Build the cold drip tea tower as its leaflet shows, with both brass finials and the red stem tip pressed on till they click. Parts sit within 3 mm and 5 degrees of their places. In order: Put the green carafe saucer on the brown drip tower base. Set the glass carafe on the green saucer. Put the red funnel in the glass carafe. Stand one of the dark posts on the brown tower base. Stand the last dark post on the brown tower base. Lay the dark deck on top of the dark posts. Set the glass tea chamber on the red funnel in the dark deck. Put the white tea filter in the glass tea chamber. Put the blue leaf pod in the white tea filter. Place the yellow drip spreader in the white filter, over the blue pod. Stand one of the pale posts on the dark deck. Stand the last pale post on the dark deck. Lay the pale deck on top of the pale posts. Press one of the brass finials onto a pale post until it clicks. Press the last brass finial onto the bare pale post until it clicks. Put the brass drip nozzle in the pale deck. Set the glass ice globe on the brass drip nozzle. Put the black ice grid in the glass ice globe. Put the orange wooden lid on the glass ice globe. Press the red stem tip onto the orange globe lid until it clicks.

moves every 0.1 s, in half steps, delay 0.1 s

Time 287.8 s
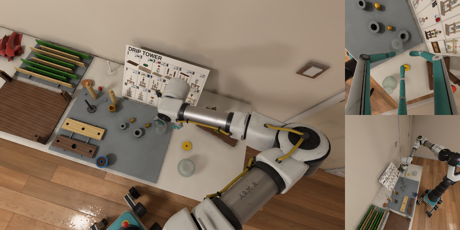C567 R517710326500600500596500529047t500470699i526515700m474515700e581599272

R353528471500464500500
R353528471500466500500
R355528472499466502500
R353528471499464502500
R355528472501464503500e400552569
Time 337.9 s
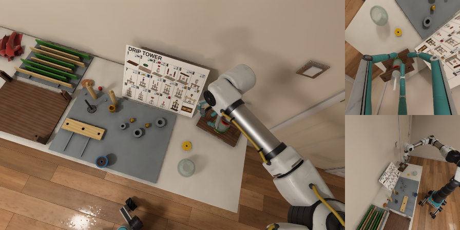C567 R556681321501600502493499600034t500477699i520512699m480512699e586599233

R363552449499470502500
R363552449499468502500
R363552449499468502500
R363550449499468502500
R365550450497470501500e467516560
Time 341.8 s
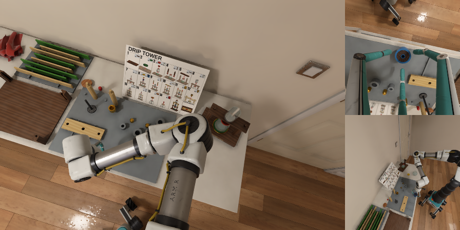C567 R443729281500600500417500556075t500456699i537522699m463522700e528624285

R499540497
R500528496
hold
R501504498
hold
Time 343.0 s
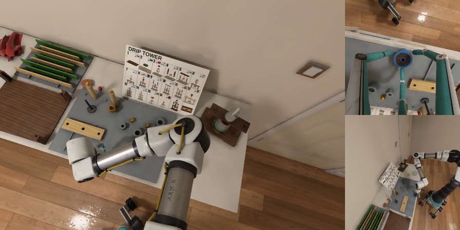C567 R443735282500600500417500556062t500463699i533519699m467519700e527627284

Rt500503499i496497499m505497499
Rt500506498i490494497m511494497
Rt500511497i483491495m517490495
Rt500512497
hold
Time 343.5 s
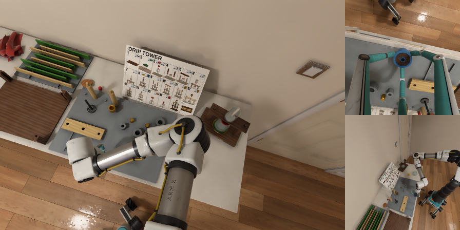C567 R443735282500600500417500556050t500470699i528515699m473515699e527627284

Rm517491495
hold
Ri484491495
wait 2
R499478497
R499460497
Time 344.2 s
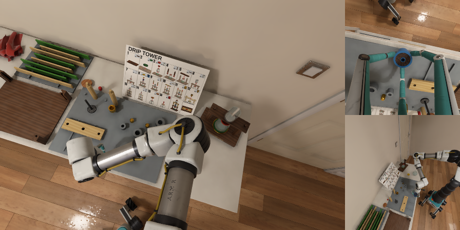C567 R443735282500600500417500556049t500471698i528516699m473515699e527627284

R499450497
R501452498
R501466498
hold
R499490497
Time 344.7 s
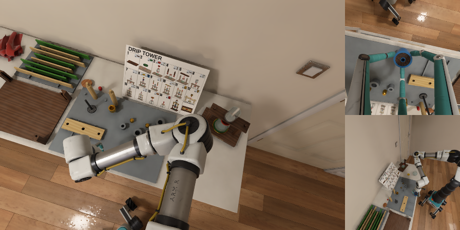C567 R443728282500600500417500556049t500471698i528516699m473515699e528624284

hold
hold
hold
R522488504500496500500
R546478513500494500500e550474486
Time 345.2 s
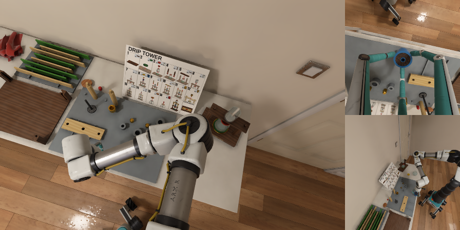C567 R442727282500600500417500556049t500471698i528516699m473515699e528624284

R580464525500490500500e582456475
R603454532500486500500
R620448538500484500500
R628444541500484500500
R631442542500484500500
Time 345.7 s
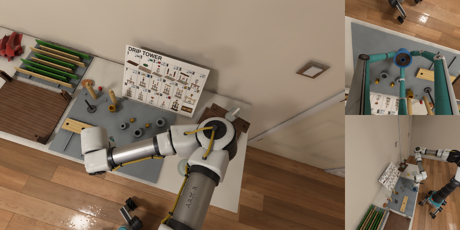C567 R459720288500600500413500549049t500471698i528516699m473515699e543617280

R631442544500482500500
R633442545501482498500
R631442542501482498500
R633442543501482498500
R633440543501482498500
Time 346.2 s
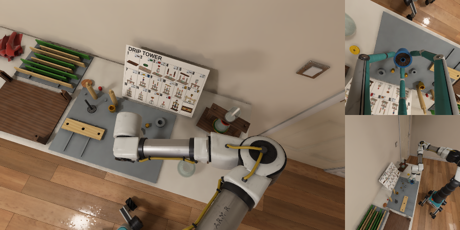C567 R487709297500600500407499538049t500471698i528516699m473515699e567607262

R633440543500482500500e569474417
R633440545500484500500e562480419
R633440545500484500500e555484422
R631442542501484498500e545488431
R631442542501482498500
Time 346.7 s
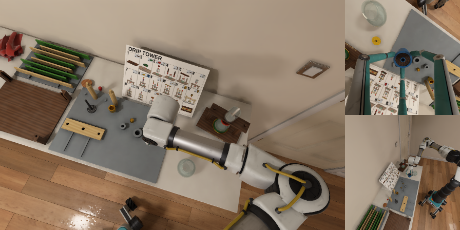C567 R511699306499600500404499528049t500471698i528515699m473515699e578603249

R631442542501482498500
R633442543500482500500
R633440543500482500500
R633440543501482498500e518500464
R631440542501482498500
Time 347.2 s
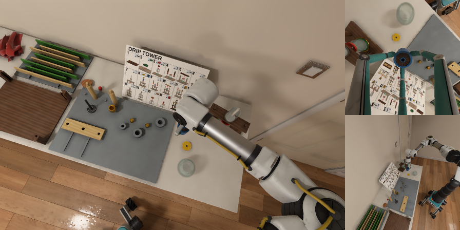C567 R536688315499600500401499516049t500471698i528515699m473515699e585600237

R631442544501482498500
R633442545501484498500
R631442544500484500500
R631442544500482500500
R633444543501482498500e490504522
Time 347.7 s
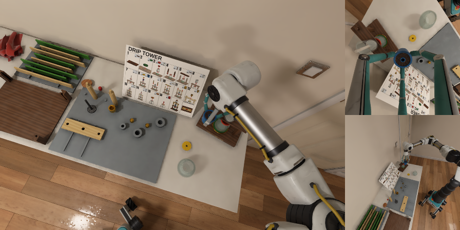C567 R562677324499600500400499505049t500471698i528515699m473515699e586599233

R633448545503482499500e486508533
R629458544503484499500
R622468539501484498500t500510498i483492496
R600480531501486498500
R575488523501490498500
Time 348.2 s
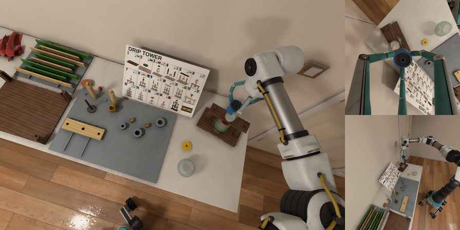C567 R588669333498600500400498493049t500470699i527515699m473515699e584600238

R545494512
hold
hold
hold
hold
hold
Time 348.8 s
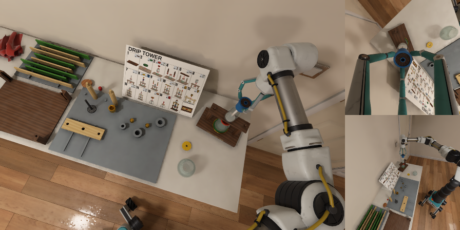C567 R595668335499600501401499490049t500470699i527515699m473515699e582600242

hold
R497496497
R495496496
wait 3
R497502497
R497506497
R497510497
R497512497
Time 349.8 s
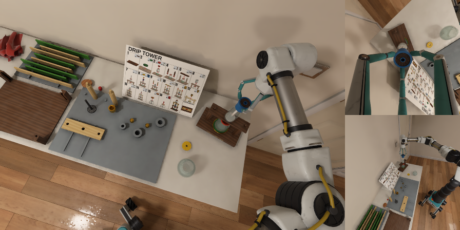C567 R595669335499600501401499490049t500470699i527515699m473515699e582600242

R496514499
R496518499
R497528497m517490494
R497538497
R497548497
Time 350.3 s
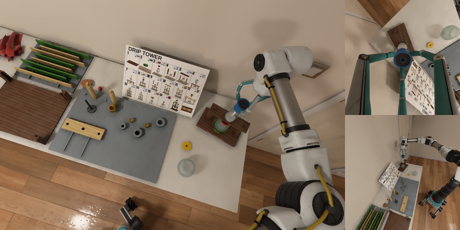C567 R595673335499600501401499490049t500470699i527515699m472515699e582600242

R497552497
R497554497
R499552497
R499552497
R499550497
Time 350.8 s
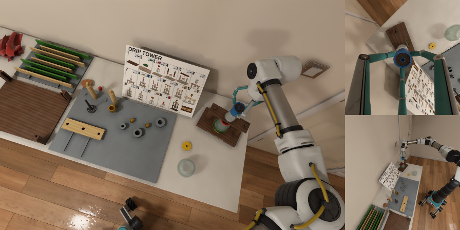C567 R595683335499600500401499490049t500470699i527515699m472515699e582601242

R497544497
R497532497
R500518496
hold
hold
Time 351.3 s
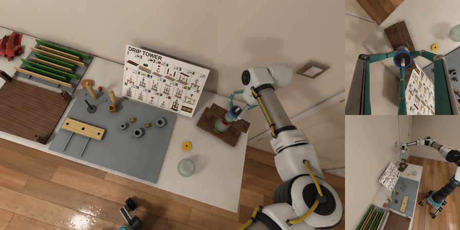C567 R595691336499600501401499490049t500470699i527516699m472515699e581601243

R498500495
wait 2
Rt500508498i488494497m513493497
Rt500503499i496498499m504498499
Rt500499500i501500500m499500500
Rt500499500i501501500m499500500
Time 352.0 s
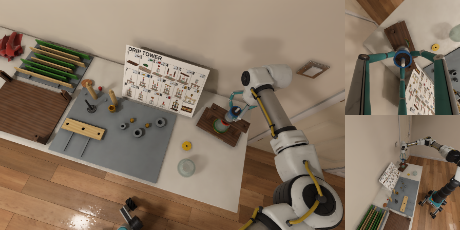C567 R595691335499600501401499490050t500470698i528516699m472516699e581601243

Rt500498500i501501500m499501500
Rt500498500i502501500m498501500
Rt500493500i505503500m495503500
Rt500487501i509505501m489507501
Ri508505501m492506501
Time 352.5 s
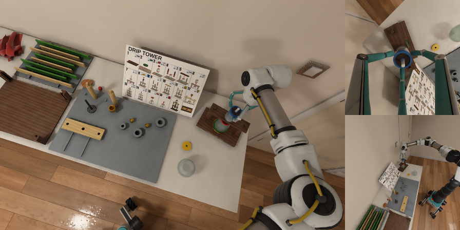C567 R595692335499600501401499490059t500465698i531518699m468517699e581601243

Rm496503500
hold
hold
R497494497
R497474497e495510507
R497446497
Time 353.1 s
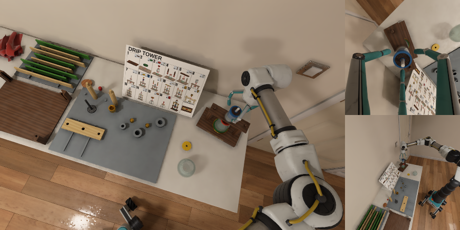C567 R595692335499600501401499490078t500455699i539522700m460523699e581601243

R497410497
R488388491
R462398475500502500500
R432430458500506500500
R411482441500508500500
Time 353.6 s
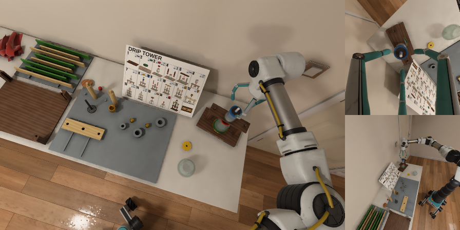C567 R592675334499600501400499490078t500455699i539523700m460523699e583601240

R400530435498510499500e520498458
R400568437498510499500e516504463
R403594440497510501500e510510478
R409606445499510502500
R415614447499510502500
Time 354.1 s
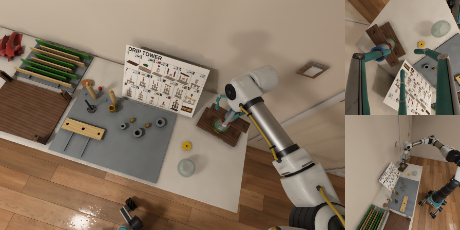C567 R574684323501600501400501497078t500455699i539523700m460523699e587600231

R419616449499508502500
R421618449499508502500e494510515
R421618449499508502500e492514521
R420618451500508500500
R424620453500508500500
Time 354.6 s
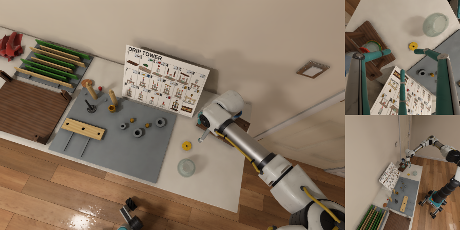C567 R559707314500600500400500503078t500455699i539523700m460523699e588600231

R431624457
R447626465499506502500
R464622476e468520563
R480602484e471524555
R491578490
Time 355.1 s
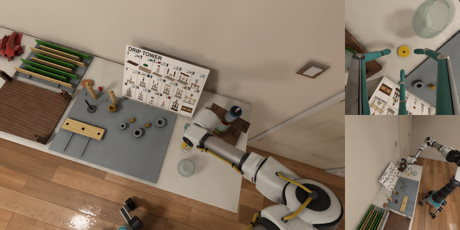C567 R548731307500600499400500507078t500455699i539523700m460523699e583603240

R496546494
hold
hold
hold
hold
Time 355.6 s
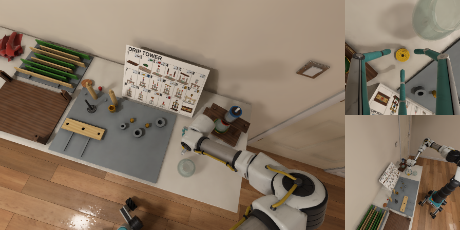C567 R547739307500600500400500507078t500455699i539523700m460523699e580605245

R499516497t500503500i498499499m502499500
R499534497i496497499m504498500
R499544497t500508499i490494498m510494499
R498540499t500501500i499499500m501499500
R498526499i503502501
R499512497
